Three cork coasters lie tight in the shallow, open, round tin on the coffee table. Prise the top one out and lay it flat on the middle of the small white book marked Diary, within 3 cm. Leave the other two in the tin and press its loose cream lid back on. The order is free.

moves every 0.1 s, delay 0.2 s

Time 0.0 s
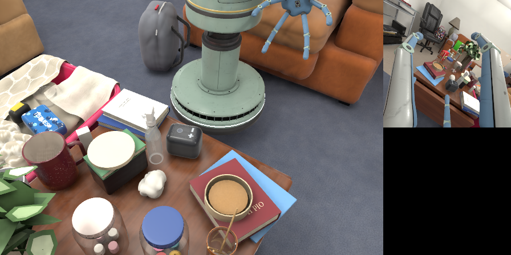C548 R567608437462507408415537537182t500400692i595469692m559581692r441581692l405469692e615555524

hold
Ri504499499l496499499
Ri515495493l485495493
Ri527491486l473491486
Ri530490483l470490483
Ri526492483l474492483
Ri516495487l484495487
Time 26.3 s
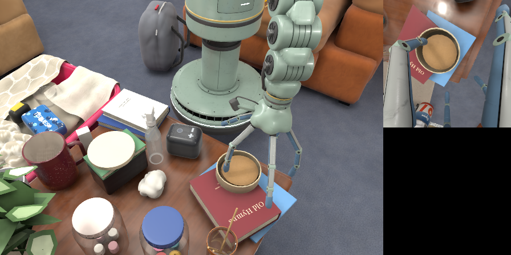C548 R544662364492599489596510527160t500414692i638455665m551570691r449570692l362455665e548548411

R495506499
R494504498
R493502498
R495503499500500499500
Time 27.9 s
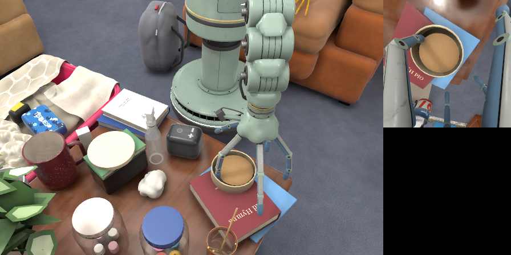C548 R540667363503600491596500528165t500407689i638455665m551570691r449570692l362455665e538554410

R500509503t500515504
Rt500516504
Rt500516503
hold
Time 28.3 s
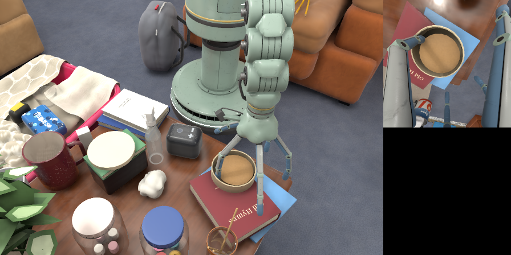C548 R540667363503600491596500529162t500410691i638455665m551570691r449570692l362455665e537555410

Rt500515503
R501508503t500514502
R502511504501499498500
R502513506501498501500t500514502
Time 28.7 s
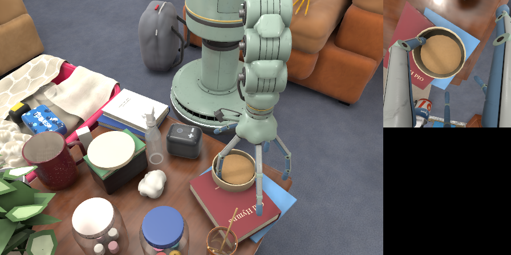C548 R540667363503600491596499529161t500413692i638455665m551570691r449570692l362455665e537555410

R503515507500497503500
R501514507500496502500
R501510508502495498500
R499506507504495493500t500514503
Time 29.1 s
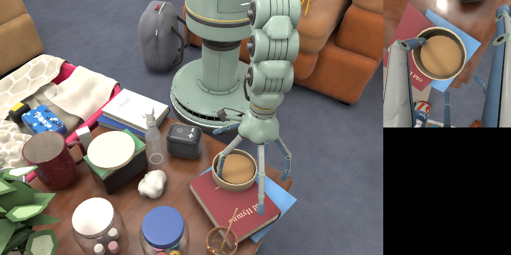C548 R539669364496599488594508532160t500413691i638455665m551570691r449570692l362455665e543555411

R497502506506495489500
R496501505506496487500
R498503505506497488500
R499504504505498491500t500510502
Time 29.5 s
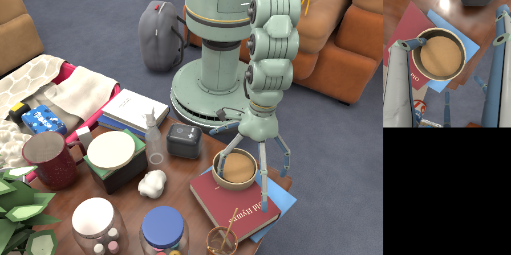C548 R539668366500600490592503539158t500416692i638455665m551570691r449570692l362455665e536553410

hold
Rt500509502
hold
R500508503t500508501
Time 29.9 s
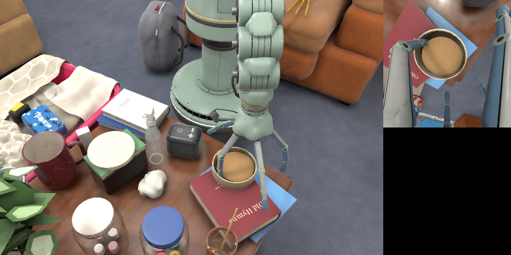C548 R539667366506600493591497541158t500417692i638455665m551570691r449570692l362455665e533552410

Ri491503507
Ri481506515
Ri481506514
Ri480506513
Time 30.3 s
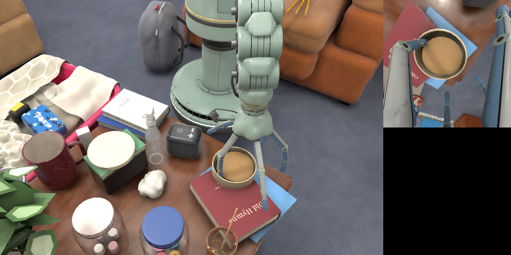C548 R539667366506600493591497542158t500417692i633457670m551570691r449570692l362455665e533552410

Ri480507511
Ri479507510
Ri479507509
Ri482506506
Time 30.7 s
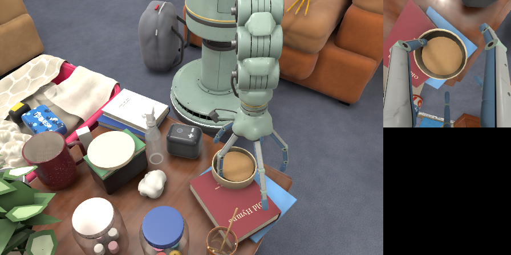C548 R539667366506600493591497542158t500417692i606466687m551570691r449570692l362455665e533552410

Ri486504504
Ri491503502
Ri492503501
Ri493502500
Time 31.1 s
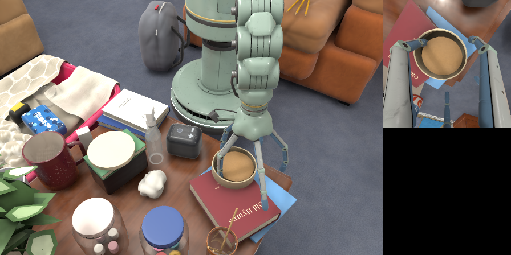C548 R539667366506600493591497542158t500417692i584473695m551570691r449570692l362455665e533552410

Ri494502500
Ri494502500
R501507503i493502499
R501505502503501495500i493502499
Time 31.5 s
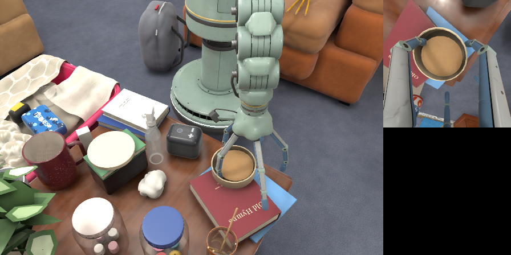C548 R539667366506600493591498542158t500416692i575476696m551570691r449570692l362455665e533552410

R500502502503502494500i493502499
R500500501503502494500i491503499
R500500500503503495500i490503499
R499500499503503496500
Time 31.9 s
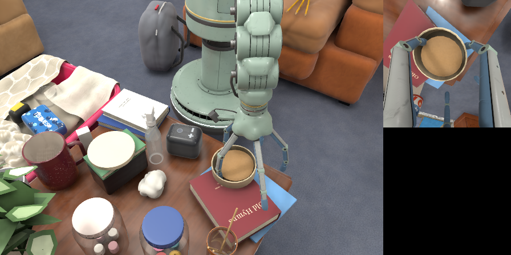C548 R539666366508599493591495540158t500416692i569478694m551570691r449570692l362455665e531552410

R499501498502504497500i493502500
R498502497501504498500
R498502496501504498500i492502501
R498502495501504498500
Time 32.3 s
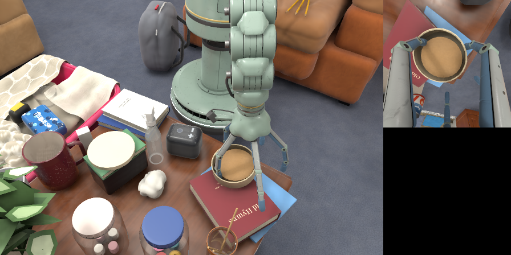C548 R538665365510599495593492536158t500417692i568478693m551570691r449570692l362455665e530554410

R498502495501505497500
R498502496501504497500
R497502497501504498500
R497502496501504498500
